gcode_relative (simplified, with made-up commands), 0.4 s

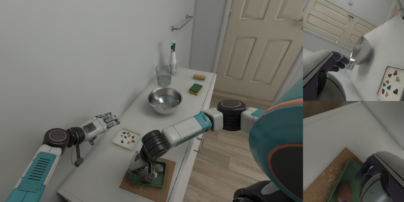R 347 251 44, -15 -21 -97, 55 79 -26, 23, tips 18 15 114, 17 71 105, 6 36 87, -9 31 78, -19 32 70. L 538 362 154, 49 -18 -85, -25 91 -34, 93, tips 15 24 116, 21 -117 111, 4 -118 115, -13 -119 111, -29 -113 89. Camera 41 281 688, 74 -21 -64, -32 -94 -7

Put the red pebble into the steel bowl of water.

T1 G91 G1 X2.2 Y-1.7 Z0.0 A0.0 B0.0 C-0.1 S29.2
T1 M100 (thumb) -1.9 -4.8 4.7
T2 G91 G1 X2.3 Y-2.5 Z0.2 A0.0 B0.0 C-0.1 S93.1
